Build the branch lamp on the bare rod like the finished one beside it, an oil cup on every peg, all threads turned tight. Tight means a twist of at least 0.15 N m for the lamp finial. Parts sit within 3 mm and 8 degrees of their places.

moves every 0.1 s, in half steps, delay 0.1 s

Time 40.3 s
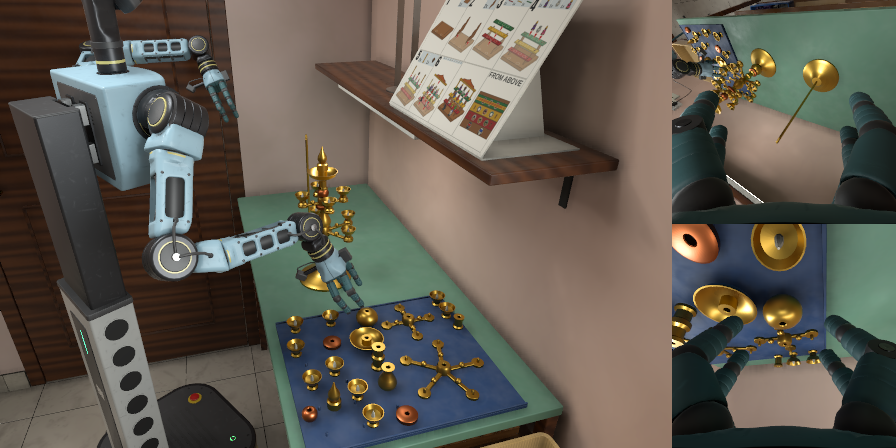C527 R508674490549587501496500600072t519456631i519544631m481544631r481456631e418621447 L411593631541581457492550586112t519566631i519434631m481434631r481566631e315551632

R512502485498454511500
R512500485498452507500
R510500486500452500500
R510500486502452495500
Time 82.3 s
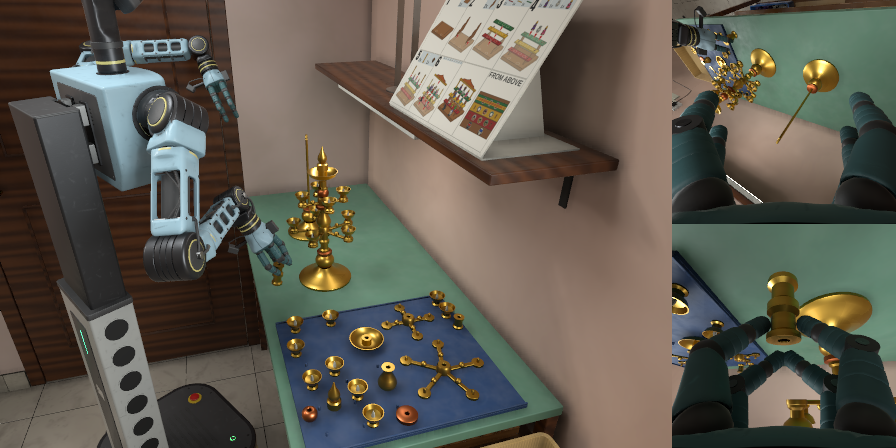C527 R461671523552585506487501599022t518481630i519519631m481505628r481495628e422618443 L411593631541581457492550586112t519566631i519434631m481434631r481566631e315551632

R449488631500452506500
R458480632500452506500
R467470633501454504500
R475460632503456501500
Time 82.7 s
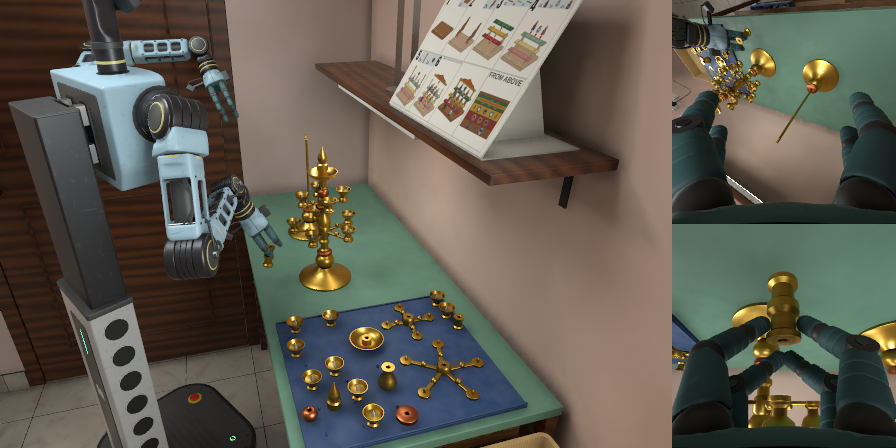C527 R452669546545587518461501592022t518481630i519519631m481505628r481495628e425626457 L411593631541581457492550586112t519566631i519434631m481434631r481566631e315551632

R484446629503458497500
R494434621506462494500
R506418612509466490500
R517406600512470487500
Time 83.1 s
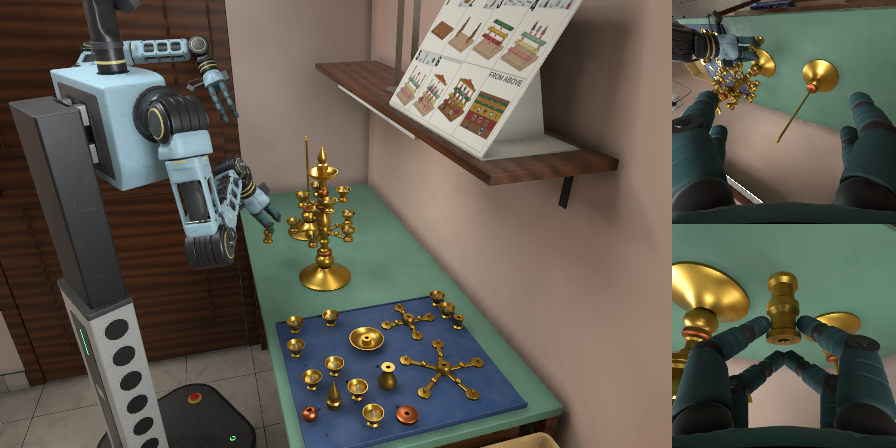C527 R450660568541586530441501581022t518481630i519519631m481505628r481495628e429631475 L411593631541581457492550586112t519566631i519434631m481434631r481566631e315551632

R523396589512472487500
R531390580513476489500
R536386572512478492500
R541384568510480492500
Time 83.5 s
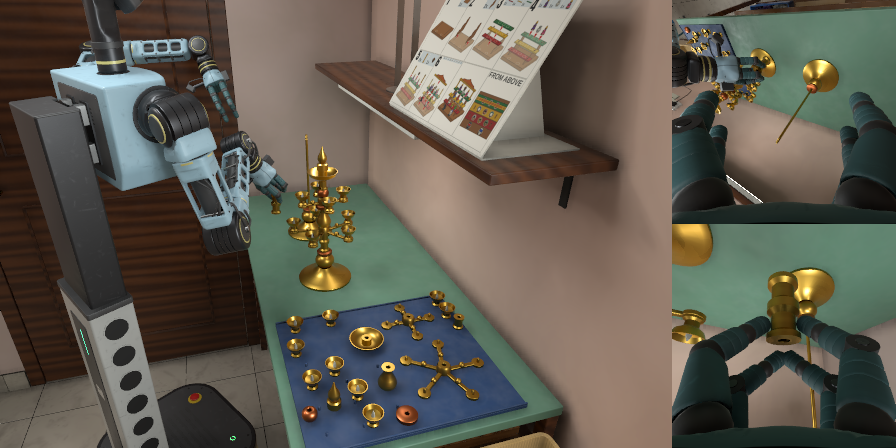C527 R455643584542581542429501570022t518481630i519519631m481505628r481495628e435630489 L411593631541581457492550586112t519566631i519434631m481434631r481566631e315551632

R544382563508480493500
R545382560507480495500
R545382560505480496500
R545382560505482496500
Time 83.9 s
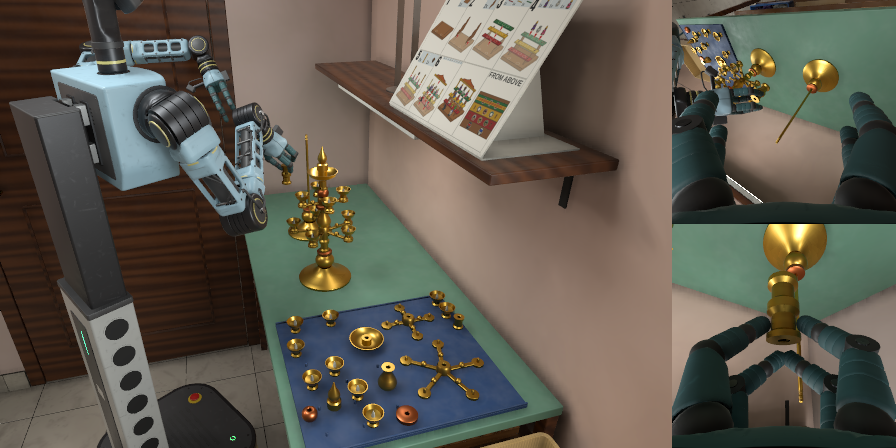C527 R462623595539578550421500561022t518481630i519519631m481505628r481495628e443625504 L411593631541581457492550586112t519566631i519434631m481434631r481566631e315551632

R546382562505482496500
R546384564504482499500e532430584
R544388569504482499500
R539398573504482499500
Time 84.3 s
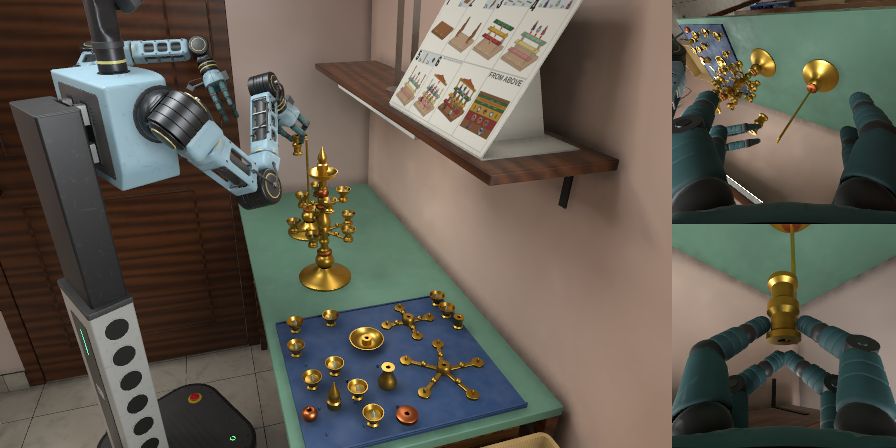C527 R470603607534576555415500552022t518481630i519519631m481505628r481495628e450615518 L411593631541581457492550586112t519566631i519434631m481434631r481566631e315551632

R528424573502486499500
R518452568502490499500
R507482550502494499500
R501504532
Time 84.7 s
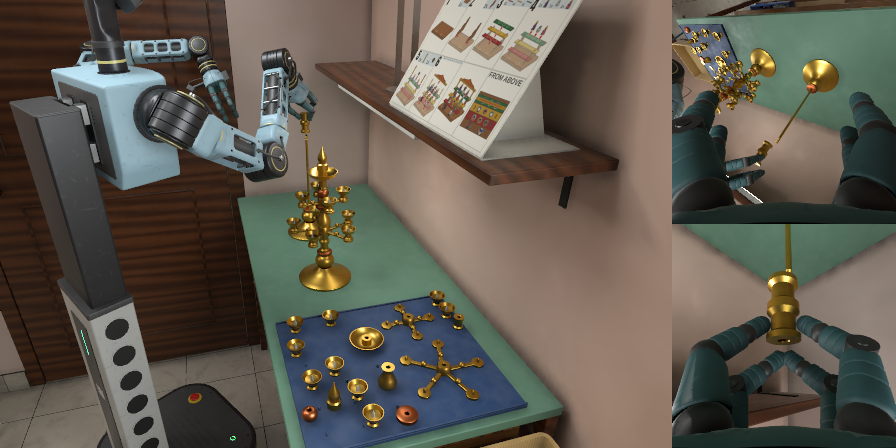C527 R475591620530576558411500545022t518481630i519519631m481505628r481495628e454602530 L411593631541581457492550586112t519566631i519434631m481434631r481566631e315551632

hold
R498508501
hold
hold
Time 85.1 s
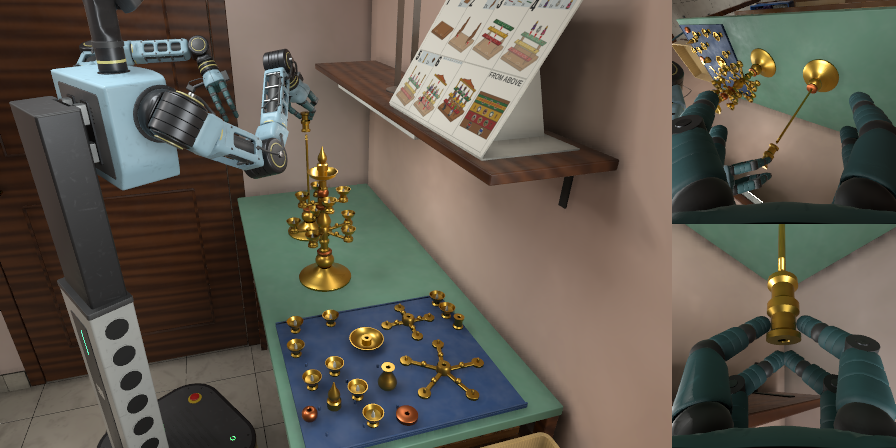C527 R475592623529575559410500544022t518481630i519519631m481505628r481495628e453600532 L411593631541581457492550586112t519566631i519434631m481434631r481566631e315551632

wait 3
R501498496
hold
hold
R500500494
R500504494
R500510494
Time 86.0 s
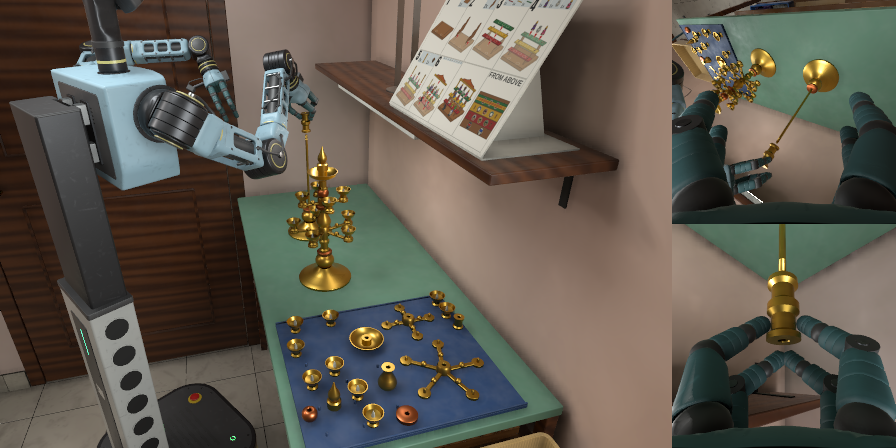C527 R475593623529575559410500545022t518481630i519519631m481505628r481495628e453600532 L411593631541581457492550586112t519566631i519434631m481434631r481566631e315551632

R501512496
R501512496
R499512496
R499512496
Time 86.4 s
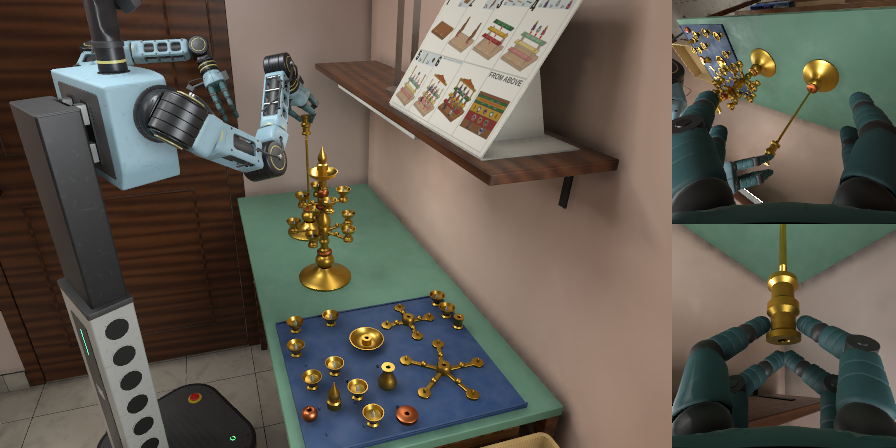C527 R475595623530575559410500545022t518481630i519519631m481505628r481495628e453601531 L411593631541581457492550586112t519566631i519434631m481434631r481566631e315551632

R499512496
R501512496
R501508496
hold
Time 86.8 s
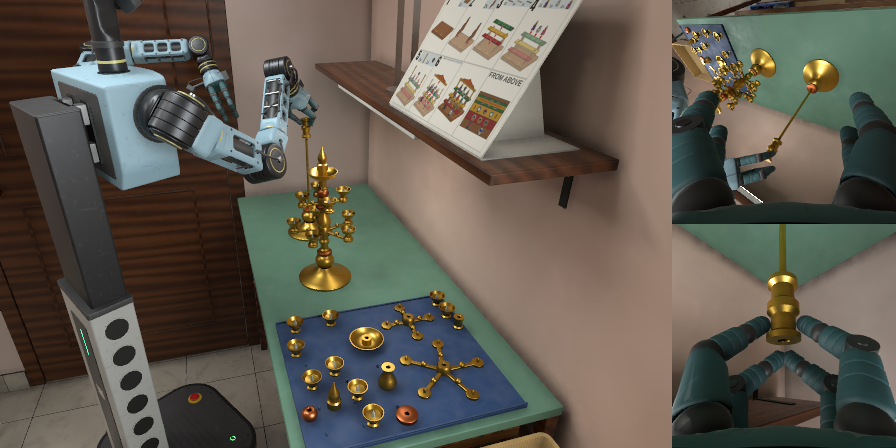C527 R475597623530575559410500545022t518481630i519519631m481505628r481495628e453603530 L411593631541581457492550586112t519566631i519434631m481434631r481566631e315551632

hold
hold
R499514496
R499532496
R501558496
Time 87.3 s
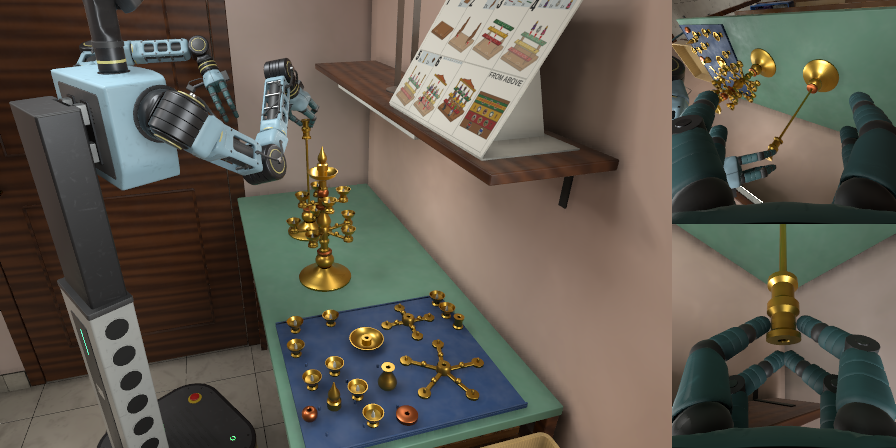C527 R475598623530575559410500545022t518481630i519519631m481505628r481495628e452603530 L411593631541581457492550586112t519566631i519434631m481434631r481566631e315551632

R501576496
R500596494
R500610494e479544465
R501618496
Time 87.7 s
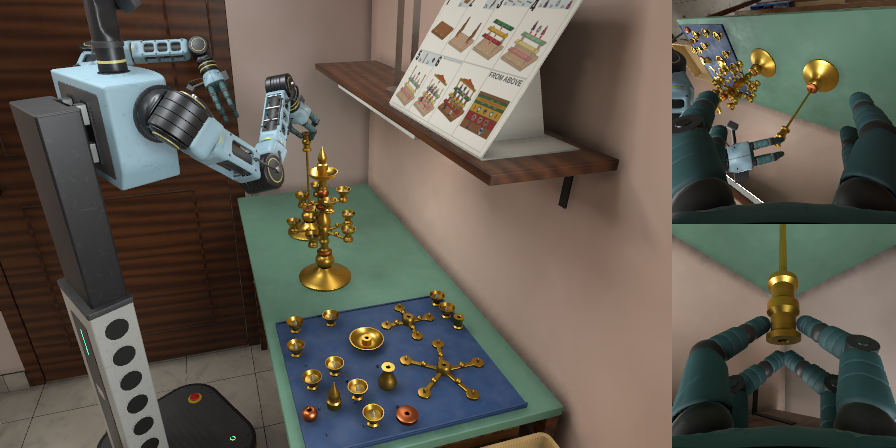C527 R475611623529575559410500545022t518481630i519519631m481505628r481495628e451609525 L411593631541581457492550586112t519566631i519434631m481434631r481566631e315551632

R501620496
R501620496
R501620496
R501618496
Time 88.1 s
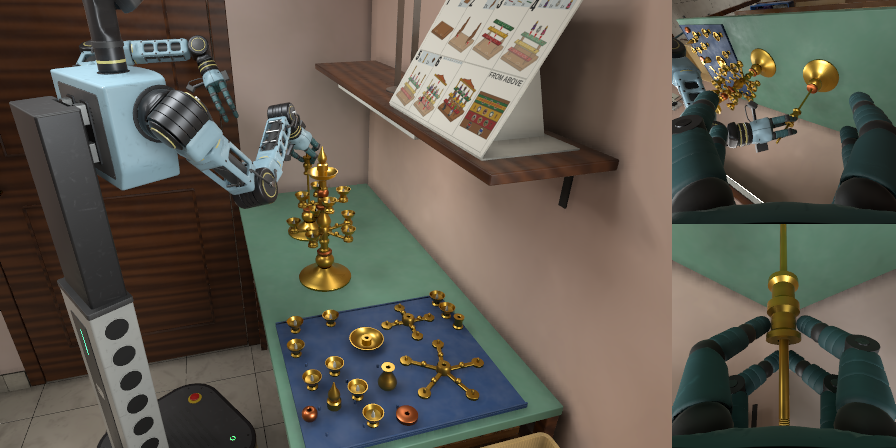C527 R475631623529575559410500545022t518481630i519519631m481505628r481495628e447616519 L411593631541581457492550586112t519566631i519434631m481434631r481566631e315551632

R501612496
R501598496
R501580496
R501558496
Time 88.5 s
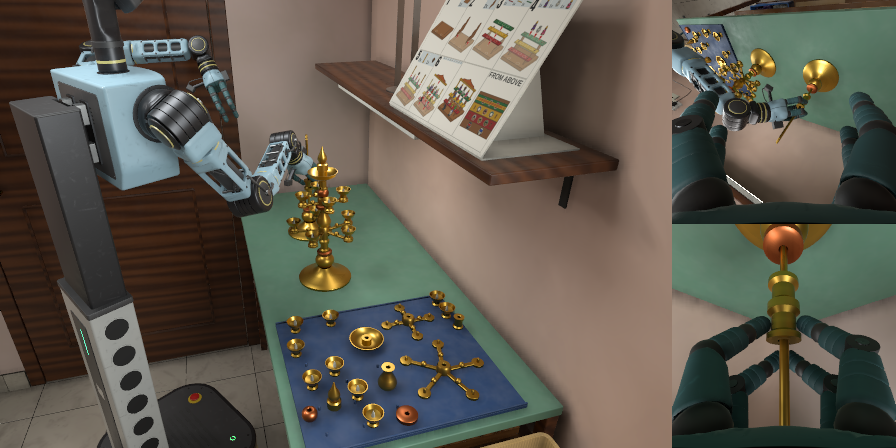C527 R476651623529575559410500545022t518481630i519519631m481505628r481495628e445619516 L411593631541581457492550586112t519566631i519434631m481434631r481566631e315551632

R501538496
R501520496
hold
hold
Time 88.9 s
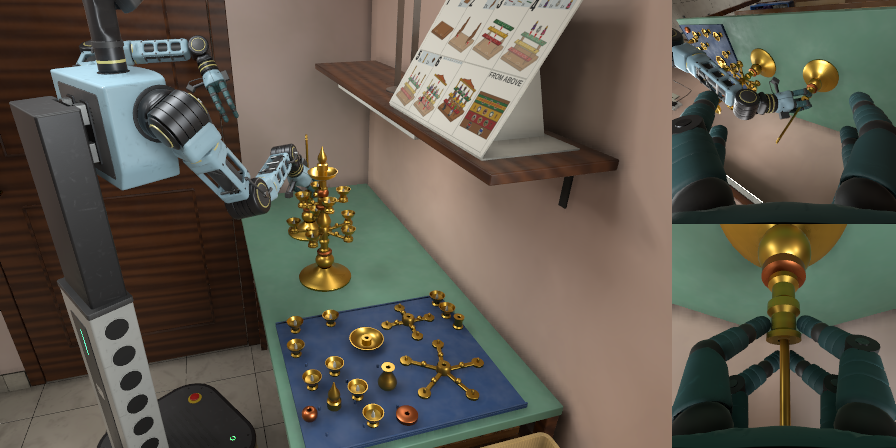C527 R476660623529575559410500545022t518481630i519519631m481505628r481495628e444620515 L411593631541581457492550586112t519566631i519434631m481434631r481566631e315551632

hold
R501500497500502500500t500507498i500487496m500492496r500508496
R501498497500504500500t501500500i500499500m500499500r500499500
R501498497500506500500t500498500i500502500m500502500r500498500
R501498497500506500500t500496500i500504500m500504500r500496500
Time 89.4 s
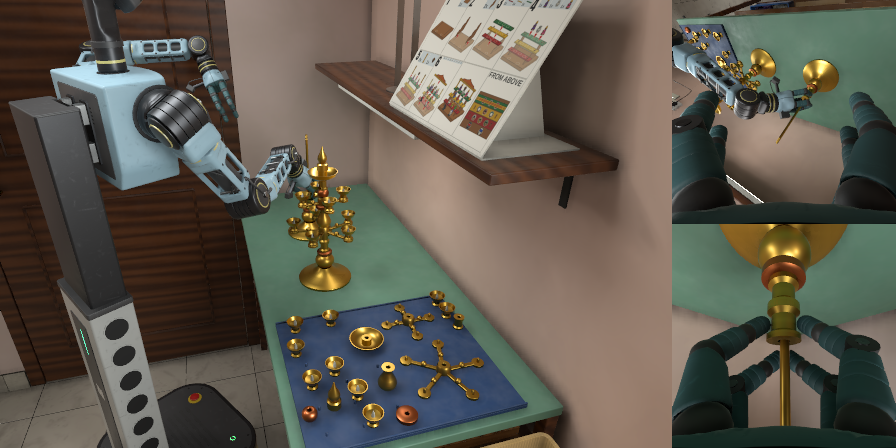C527 R476660623530575559411500545023t518480630i519520631m481506628r481494628e444620515 L411593631541581457492550586112t519566631i519434631m481434631r481566631e315551632

R499498498500506500500t500489500i500510500m500517501r500484501
R498498494t500488501i500512500m500519502r500482502
R488490479500504500500t500495500i500506500m500517502r500483502
R478482457m500511501r500489501
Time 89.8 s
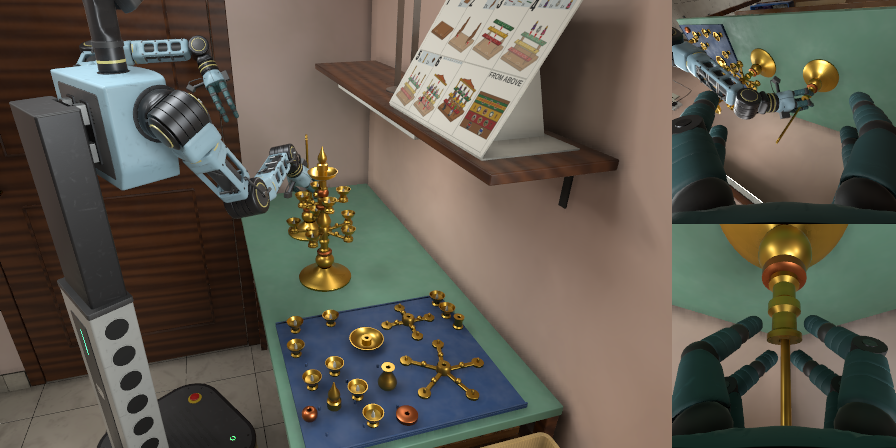C527 R476660623532576557412500548040t519471631i519528631m481518630r481482630e443620516 L411593631541581457492550586112t519566631i519434631m481434631r481566631e315551632

R466470434t500502500e484532444
R456462418500502500500i500499500
R447468400498506501500i500499500
R439480388494510502500
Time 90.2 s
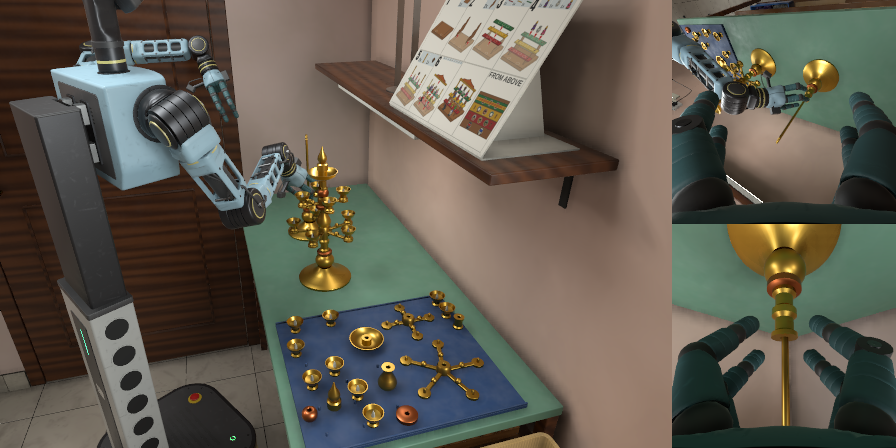C527 R471656614533575557413500550043t519471631i519530631m481528631r481472631e441625507 L411593631541581457492550586112t519566631i519434631m481434631r481566631e315551632

R434500381491516505500
R433516379488520508500
R436530381483522512500
R438538380478522514500e448514432
